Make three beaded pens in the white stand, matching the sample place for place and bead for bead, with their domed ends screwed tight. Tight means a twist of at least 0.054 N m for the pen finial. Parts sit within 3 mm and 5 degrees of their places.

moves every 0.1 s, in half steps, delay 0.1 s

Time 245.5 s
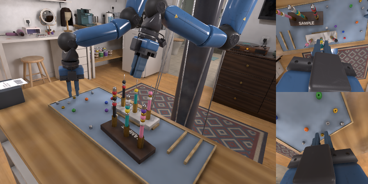C527 R434595416500600499409500459018e491513470 L501557390477596482447504585014e589521423

R503510503 L501504501
R503520503 L501508501
R503520503 L501508501
R501516501500500500491 L500508500
R501510501 L500508500
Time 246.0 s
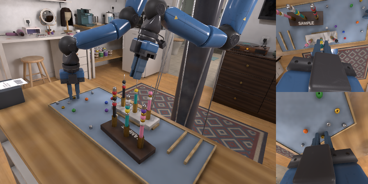C527 R434599417500600500409500459018e490513469 L501558390477596482447504585014e590521423

L500506500
hold
L501500501
hold
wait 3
L501508501
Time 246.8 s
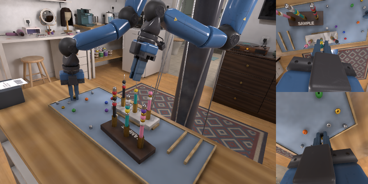C527 R434600417500600500409500459011e490512468 L501559389477596482447504585014e590521423

L503520503
L503530503
L503536503
L503530503
L501520501500500500508
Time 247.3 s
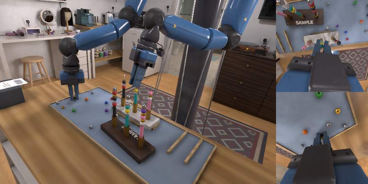C527 R434600417500600500409500459011e490512468 L501567390477596482447504585014e591521424

hold
L501502501
hold
hold
hold
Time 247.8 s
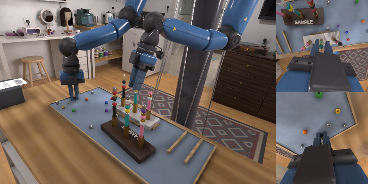C527 R434600417500600500409500459011e490512468 L501568390477596482447504585022e591521424

R501496501 L501496501
R501488501 L501488501
R506474500500502500500 L501474501
R516454496500506500500 L501454501
R528440489500508500500 L501440501499500501500
R550442480500508500500 L503436503
